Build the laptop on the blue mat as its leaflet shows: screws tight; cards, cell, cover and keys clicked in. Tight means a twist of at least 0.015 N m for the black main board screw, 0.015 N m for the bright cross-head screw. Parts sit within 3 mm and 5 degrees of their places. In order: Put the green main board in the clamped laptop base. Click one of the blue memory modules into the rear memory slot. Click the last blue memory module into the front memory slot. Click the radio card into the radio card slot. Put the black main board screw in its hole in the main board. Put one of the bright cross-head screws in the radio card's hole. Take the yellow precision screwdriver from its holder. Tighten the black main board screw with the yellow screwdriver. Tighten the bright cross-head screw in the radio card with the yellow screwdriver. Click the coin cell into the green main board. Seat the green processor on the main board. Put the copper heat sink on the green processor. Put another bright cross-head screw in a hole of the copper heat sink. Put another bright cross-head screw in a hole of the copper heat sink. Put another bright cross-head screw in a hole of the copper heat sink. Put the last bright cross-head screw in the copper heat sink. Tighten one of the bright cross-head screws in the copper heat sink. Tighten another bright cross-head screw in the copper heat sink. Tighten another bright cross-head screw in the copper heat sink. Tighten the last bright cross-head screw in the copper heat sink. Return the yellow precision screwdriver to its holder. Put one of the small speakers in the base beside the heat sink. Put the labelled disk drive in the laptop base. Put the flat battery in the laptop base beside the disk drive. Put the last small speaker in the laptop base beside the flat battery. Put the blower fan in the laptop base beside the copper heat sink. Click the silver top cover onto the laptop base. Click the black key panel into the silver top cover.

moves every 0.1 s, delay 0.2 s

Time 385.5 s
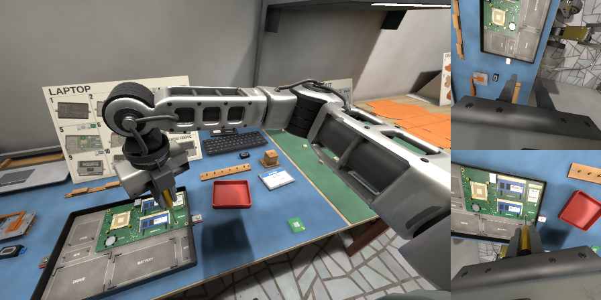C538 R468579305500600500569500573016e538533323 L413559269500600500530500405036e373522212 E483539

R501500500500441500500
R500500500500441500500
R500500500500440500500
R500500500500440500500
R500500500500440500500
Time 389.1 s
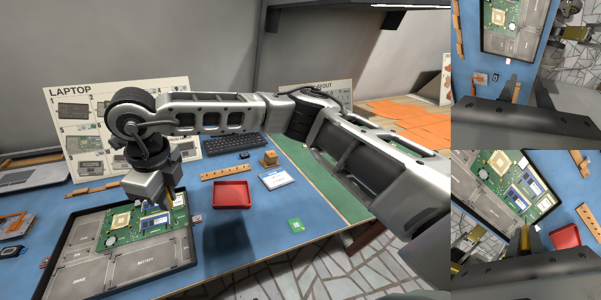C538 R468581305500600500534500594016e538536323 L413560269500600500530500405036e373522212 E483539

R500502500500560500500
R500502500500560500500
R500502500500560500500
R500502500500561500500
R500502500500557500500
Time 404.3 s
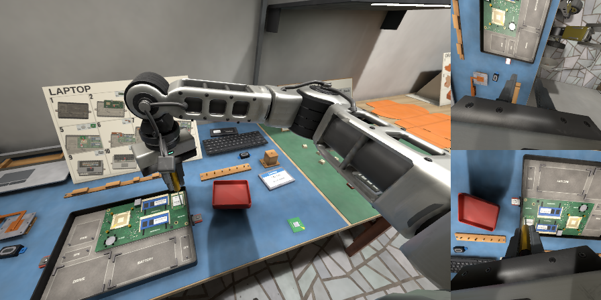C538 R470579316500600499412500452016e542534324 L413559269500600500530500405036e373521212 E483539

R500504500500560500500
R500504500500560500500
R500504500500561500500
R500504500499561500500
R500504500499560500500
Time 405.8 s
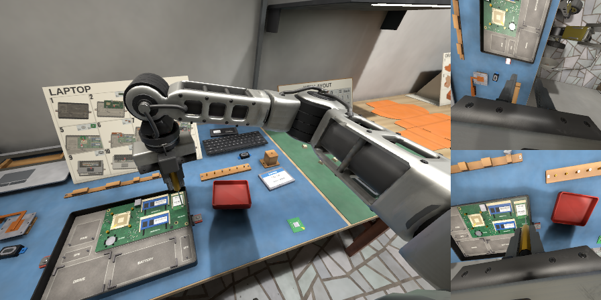C538 R470579317500600501596499528016e541537323 L413559269500600500530500405036e373521212 E483539

R500499500500536500500
R500496500500509500500
R500496500500477500500
R500498500500453500500
R500500500500442500500
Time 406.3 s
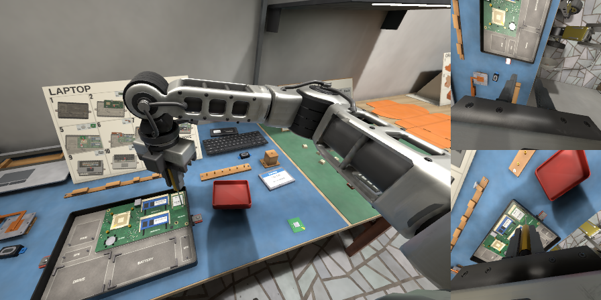C539 R470578316500600500595500470016e541534323 L413559269500600500530500405036e373521212 E483539

R500500500500440500500
R500500500500441500500
R500500500500441501500
R500500500500440501500
R500500500500440500500
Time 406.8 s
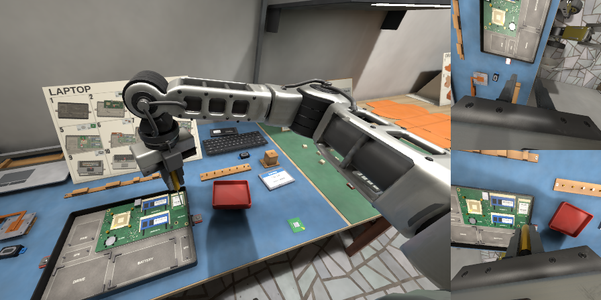C538 R470578316500600500572500569016e541534323 L413559269500600500530500405036e373521212 E483539

R500500500500440500500
R500500500500440500500
R500500500500440500500
R500500500500441500500
R500500500500441500500
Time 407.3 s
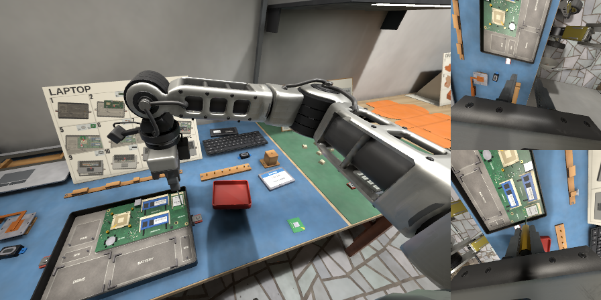C538 R470578316500600500469500595016e542533324 L413559269500600500530500405036e373521212 E483539

R500500500500440500500
R500500500500440500500
R500500500500440500500
R500499500500440500500
R500499500500440500500
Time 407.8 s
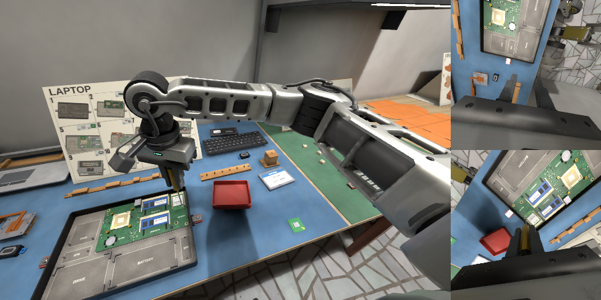C538 R470578316500600500401500513016e542533324 L413559269500600500530500405036e373521212 E483539

R500500500500440500500
R500500500500445500500
R500500500500465500500
hold
R500500500500498500500
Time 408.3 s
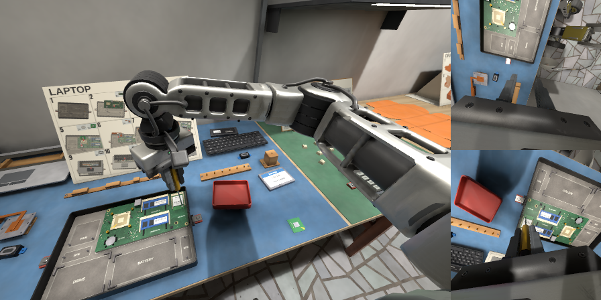C538 R470578316500600500439500421016e542533324 L413559269500600500530500405036e373521212 E483539

hold
hold
R500503500
R500506500500504500500
R500505500500525500500
R500503500500547500500
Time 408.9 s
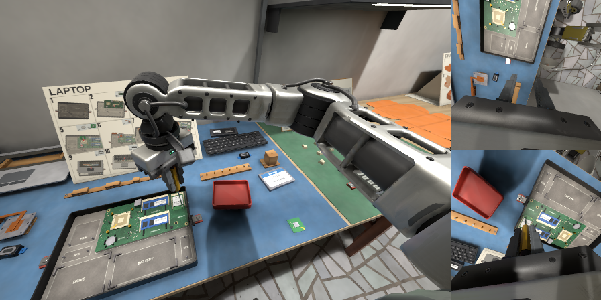C538 R470579316500600500443500418016e542533324 L413559269500600500530500405036e373521212 E483539

R500503500500557500500
R500503500499560500500
R500503500499560500500
R500503500500560500500
R500502500500560500500
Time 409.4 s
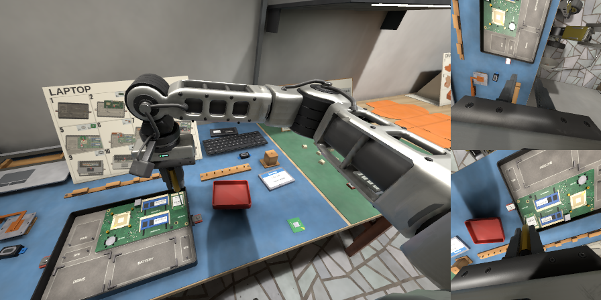C538 R470579317500600500401500484016e542534324 L413559269500600500530500405036e373521212 E483539

R500502500500561500500
R500502500500561500500
R500502500500560500500
R500502500500560500500
R499502500500560500500
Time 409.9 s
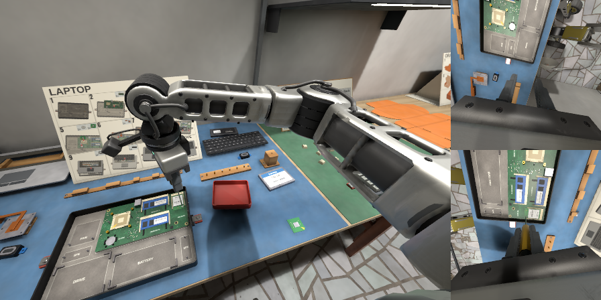C538 R471579317500600500452500588016e542534324 L413559269500600500530500405036e373521212 E483539

R499502500500560500500
R500502500500560500500
R500502500500561501500
R500502500500561501500
R499502500500560500500
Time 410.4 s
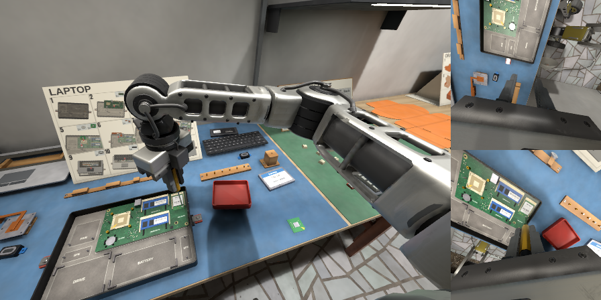C538 R471579317500600500557500582016e541534324 L413559269500600500530500405036e373521212 E483539

R499502500500560500500
R500502500500560500500
R500502500500560500500e500505500
R500502500500561500500 Le501497500
R500502500500557500500e500504500
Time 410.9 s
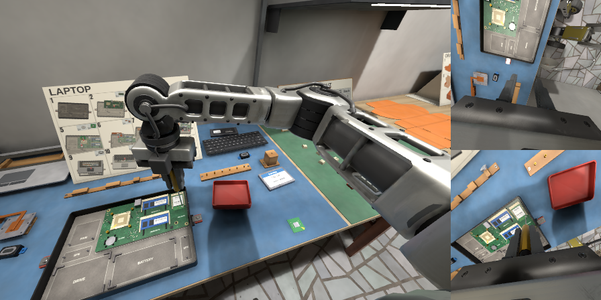C538 R470579316500600500599500484016e542535324 L413559269500600500530500405036e373521212 E483539

R500499500500535500500
R500496500500508500500
R500496500500477500500
R500498500500453500500
R500499501500443500500
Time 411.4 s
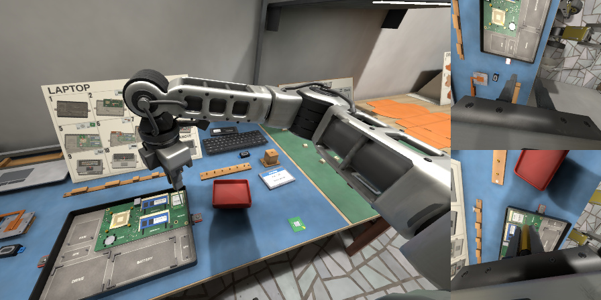C539 R470578316500600500570500429016e541535323 L413558269500600500530500405036e373520211 E483539

R500500500500441500500
R500500500500441500500
R500500500500440500500
R499500500500440500500
R500500500500441501500
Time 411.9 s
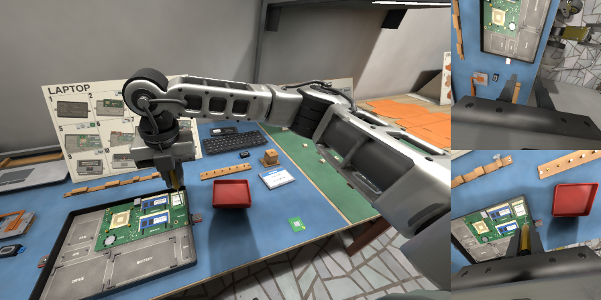C538 R471577316500600500598500521016e541534323 L413558269500600500530500405036e373520212 E483539

R500500500500441501500
R500500500500440500500
R500500500501440500500
R500500500500440500500
R500500500500441500500
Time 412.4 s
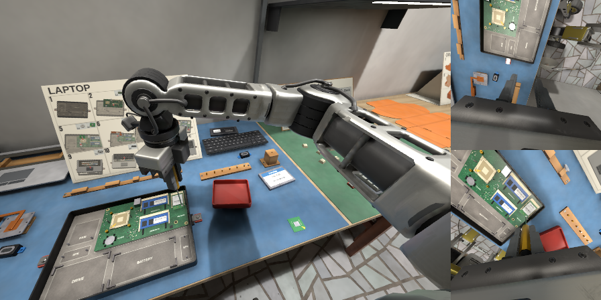C538 R470577316500600500512500599016e541534323 L413558269500600500530500405036e373520212 E483539

R500500500500441500500
R500500500500440500500
R500500500500440500500
R500500500500440500500
R500500500500440500500
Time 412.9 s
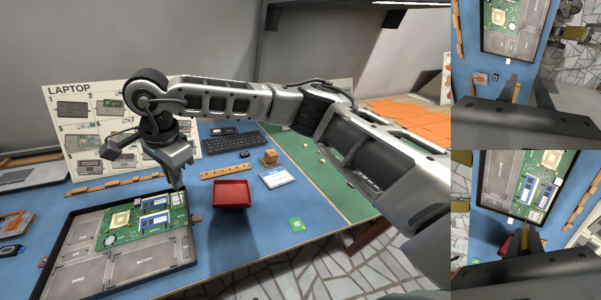C538 R470577316500600500423500564016e542533324 L413558269500600500530500405036e373520212 E483539

R500500500500441500500
R500500500500441500500
R500500500500440500500
R500500500500444500500
R500500500500465500500
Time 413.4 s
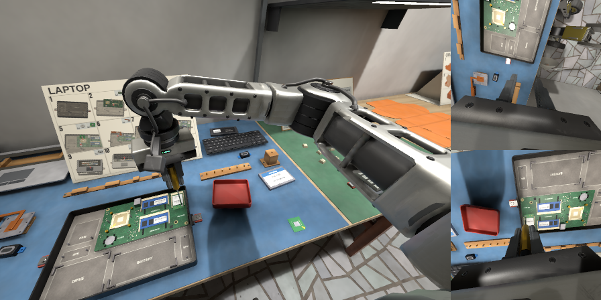C538 R470577316500600500414500449016e542533323 L413558269500600500530500405036e373520212 E483539

hold
R500499500500498500500
hold
R500500500
hold
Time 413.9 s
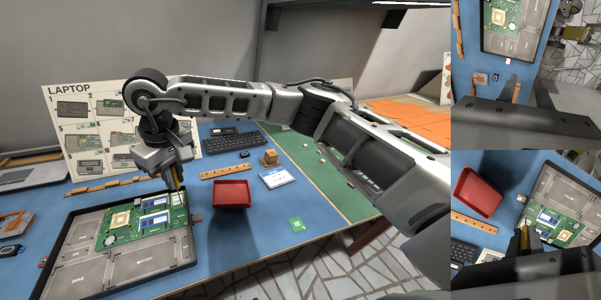C538 R470577316500600500443500418016e541533323 L413558269500600500530500405036e373520212 E483539

hold
hold
R501501500
hold
R500500500
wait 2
R500503500
R500506500500504500500
R500505500500525500500
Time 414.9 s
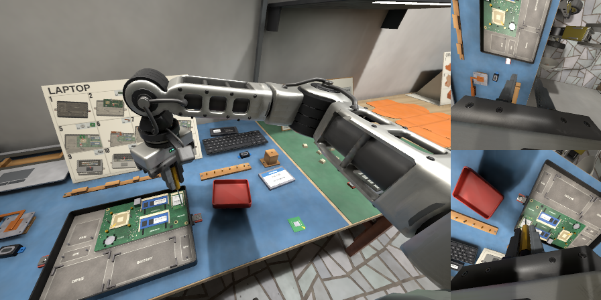C538 R470578316500600500443500418016e542533324 L413558269500600500530500405036e373520212 E483539

R500503500500547500500
R500503500500557500500
R500503500500560500500
R500503500500560500500
R500503500500560500500
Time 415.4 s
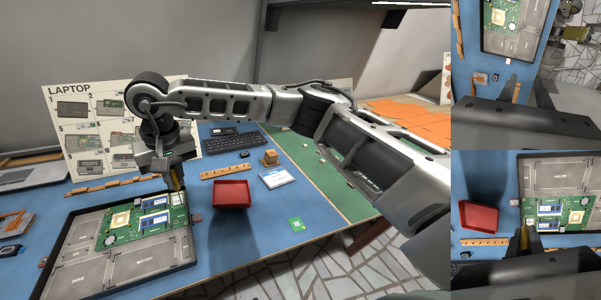C538 R470579317500600500407500462016e542534324 L413558269500600500530500405036e373520212 E483539

R500503500500560500500
R500503500500560500500
R500503500500560500500
R500503500500561500500
R500502500500561500500
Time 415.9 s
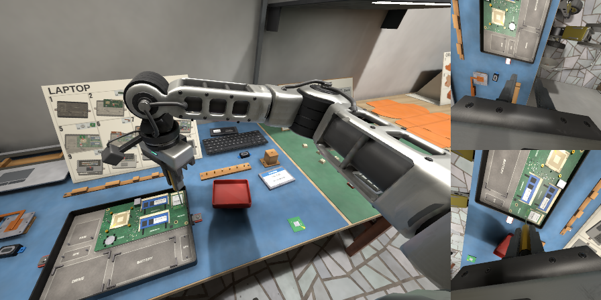C538 R470579317500600500425500566016e541534324 L413558269500600500530500405036e373520212 E483539

R500502500500560501500
R500502500500560501500
R500502500500560500500
R499502500500560500500
R499502500500560500500
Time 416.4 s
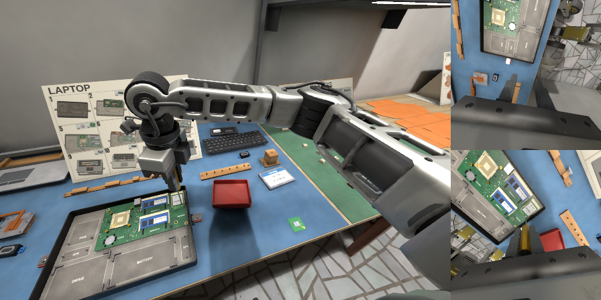C538 R471579316500600500527500596016e542534324 L413558269500600500530500405036e373520212 E483539

R500502501500560500500
R500502501500561500500
R500502500500561500500
R500502500501560500500
R500502500500560500500
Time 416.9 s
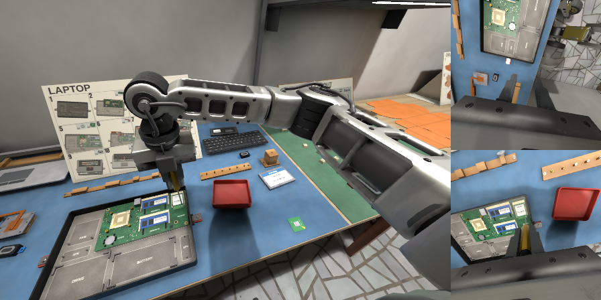C538 R470579316500600500598500517016e541535323 L413558269500600500530500405036e373520212 E483539

R500502501500556500500
R500499501500536500500
R500496500500509500500
R500496500500478500500
R500498500500453500500
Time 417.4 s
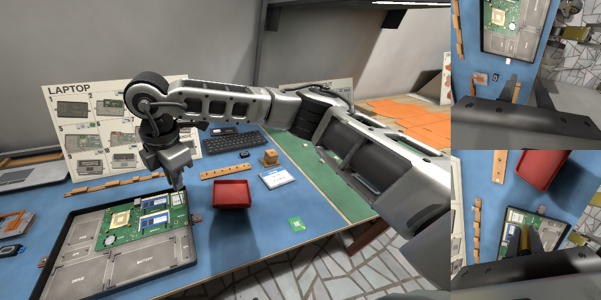C538 R470579316500600500572500431016e541535323 L413558269500600500530500405036e373520212 E483539

R500500500500443500500
R500500500500441500500
R500499500500440500500
R500499500500440501500
R500500500500441501500
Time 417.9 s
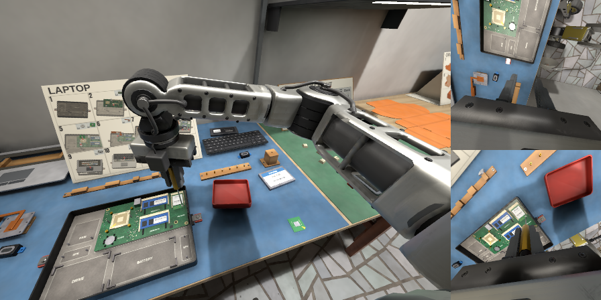C538 R471578316500600500600500499016e541534323 L413558269500600500530500405036e373520212 E483539

R500500500500441500500
R500500500500440500500
R500500500500440500500
R500500500500441500500
R500500500500441500500
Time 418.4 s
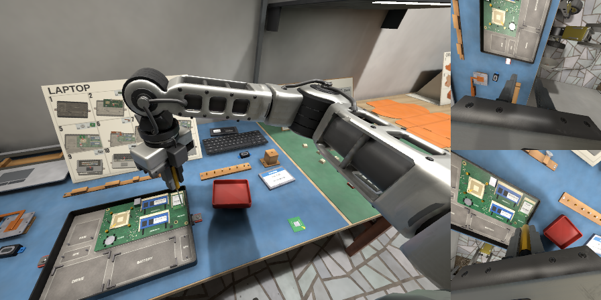C538 R470577316500600500544500590016e541534323 L413558269500600500530500405036e373520212 E483539

R500500500500440500500
R500500500500440500500
R500500500500440500500
R500500500500440500500
R500500500500441500500
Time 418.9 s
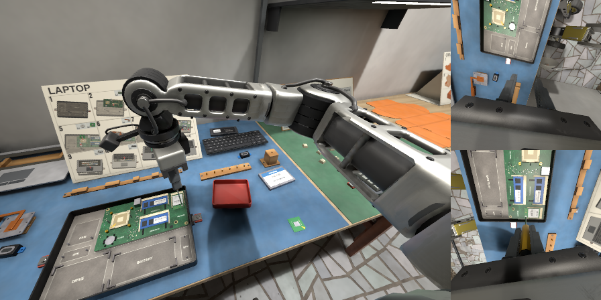C538 R470577316500600500439500579016e541533323 L413558269500600500530500405036e373520212 E483539

R500500500500441500500
R500500500500440500500
R500500500500440500500
R500500500500441500500
R500500500500445500500
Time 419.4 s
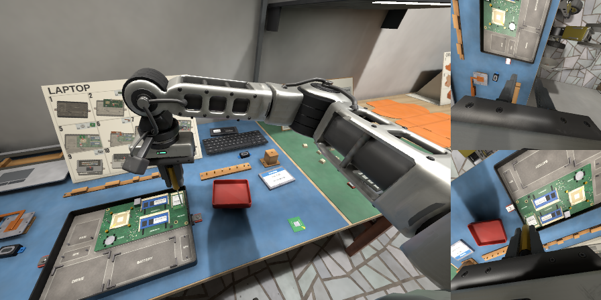C538 R470577316500600500402500480016e542533324 L413558269500600500530500405036e373520212 E483539

R500500500500465500500
R500500500500487500500
hold
hold
R500503500
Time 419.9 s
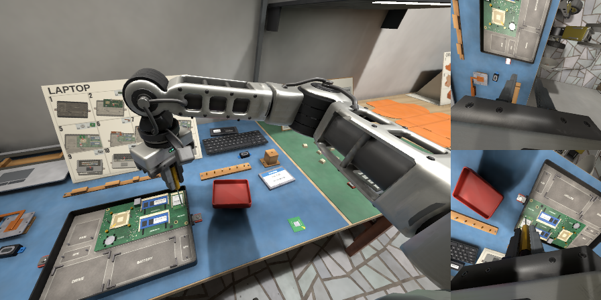C538 R470577316500600500443500418016e542533324 L413558269500600500530500405036e373520212 E483539

R501506500500504500500
R501505500500525500500
R500502500500547499500
R500502500499557499500
R500502500500560500500
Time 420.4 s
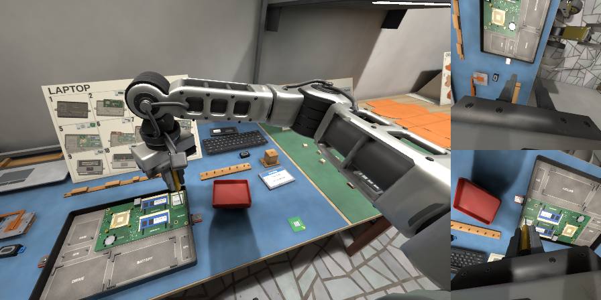C538 R471579317500600500424500435016e542534324 L413558269500600500530500405036e373520212 E483539

R500502500500560500500
R500502500500560500500
R500502500500560500500e501505500
R500502500500561500500
R500502500500561500500
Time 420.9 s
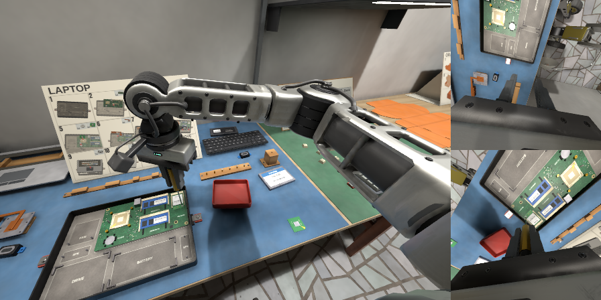C538 R470579317500600500408500538016e542534324 L413558269500600500530500405036e373520212 E483539

R500502500500560500500
R500502500500560500500
R500502500500560500500
R500502500500560500500
R500502500500561500500
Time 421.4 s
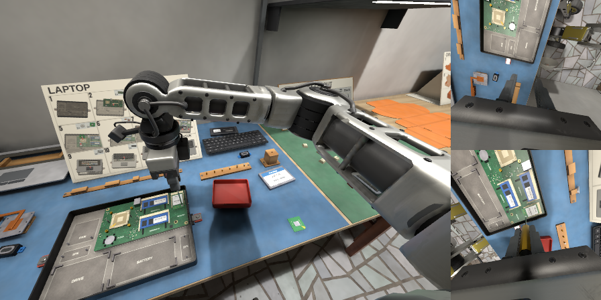C538 R471578317500600500494500600016e541535324 L413558269500600500530500405036e373520212 E483539

R500502500500561500500
R500502500500560500500
R500502500500560500500e501505500
R500502500500560500500e500499500
R500502500500560500500e500493500
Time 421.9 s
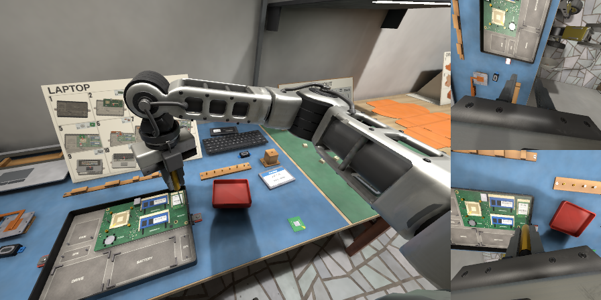C538 R471578316500600500581500558016e541535324 L413558269500600500530500405036e373520212 E483539

R500502501500561500500
R500502501500560500500
R500502501500556499500
R500499500500535499500
R500496500501508500500
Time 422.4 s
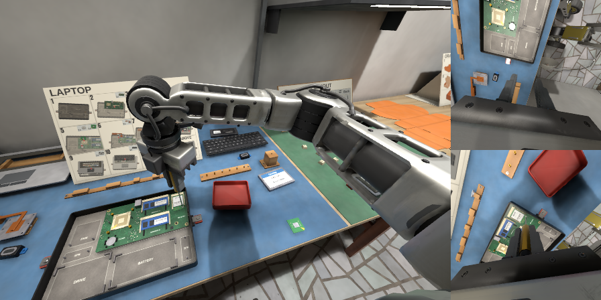C538 R471580317500600500588500452016e542536324 L413560269500600500530500405036e373521211 E483539

R500495500501477500500
R500497500500453500500
R500500500500443500500
R500500500500441500500
R500499500500440500500
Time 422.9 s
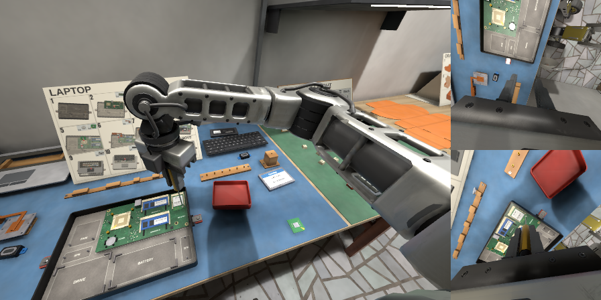C538 R471579316500600500590500456016e541535323 L413560269500600500530500405036e373521211 E483539

R500500500500440500500
R500500500500441500500
R500500500500441500500
R500500500500440500500
R500500500500440500500
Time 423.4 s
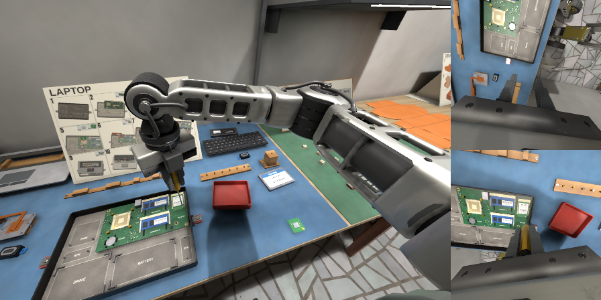C538 R471579316500600500572500570016e542534323 L413560269500600500530500405036e373521211 E483539

R500500500500440500500
R500500500500441500500
R500500500500441500500
R500500500500440500500
R500500500500440500500
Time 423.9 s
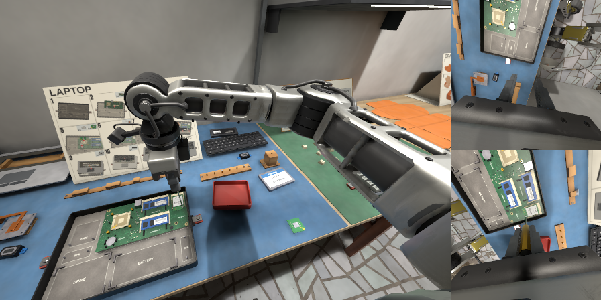C538 R471579316500600500469500595016e542534324 L413560269500600500530500405036e373521211 E483539

R500500500500440500500
R500500500500440500500
R500500500500441500500
R500500500500441500500
R500500500500440500500
